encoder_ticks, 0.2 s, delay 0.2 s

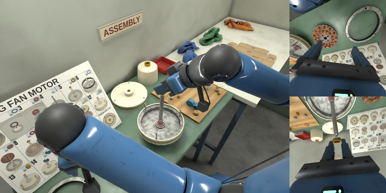R joints -50 1 117 -32 -87 42, 454 48 249, 69 1 -72, 0 100 0, 26. L joints 23 3 113 7 -111 -50, 439 340 176, 13 -8 -99, 50 87 0, 94. Torso joints 788. Base. Camera 198 373 618, 51 -49 -71, -72 -70 -3
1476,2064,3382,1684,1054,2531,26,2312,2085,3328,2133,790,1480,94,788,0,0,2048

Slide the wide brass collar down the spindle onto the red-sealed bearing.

1474,2056,3368,1682,1072,2544,0,2312,2085,3328,2133,789,1480,94,788,0,0,2048
